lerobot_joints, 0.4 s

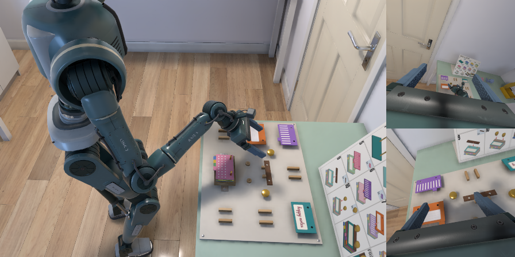R joints 9 22 -18 108 -9 -72 -135, 530 -284 64, 71 -27 -65, -35 -94 0, 108. L joints 88 41 -33 122 76 -83 -128, 436 99 562, 72 -60 -36, -54 -80 26, 110. Torso joints 435. Base. Camera 105 -922 915, 19 66 -73, 95 -30 -1
{"right_j1.pos": 8.9, "right_j2.pos": 22.1, "right_j3.pos": -17.9, "right_j4.pos": 108.3, "right_j5.pos": -9.1, "right_j6.pos": -72.2, "right_j7.pos": -135.3, "right_grip.pos": 98, "left_j1.pos": 88.3, "left_j2.pos": 41.4, "left_j3.pos": -33.1, "left_j4.pos": 121.8, "left_j5.pos": 75.6, "left_j6.pos": -83.4, "left_j7.pos": -128.0, "left_grip.pos": 100, "t1.pos": 434.7, "forward.pos": 0.0, "left.pos": 0.0, "turn_left.pos": 0.0}

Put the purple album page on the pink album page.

{"right_j1.pos": 24.2, "right_j2.pos": 14.0, "right_j3.pos": -22.1, "right_j4.pos": 86.1, "right_j5.pos": -12.8, "right_j6.pos": -64.9, "right_j7.pos": -134.2, "right_grip.pos": 98, "left_j1.pos": 88.4, "left_j2.pos": 41.4, "left_j3.pos": -33.1, "left_j4.pos": 121.7, "left_j5.pos": 75.7, "left_j6.pos": -83.4, "left_j7.pos": -128.0, "left_grip.pos": 100, "t1.pos": 434.1, "forward.pos": -0.1, "left.pos": 0.1, "turn_left.pos": 0.0}
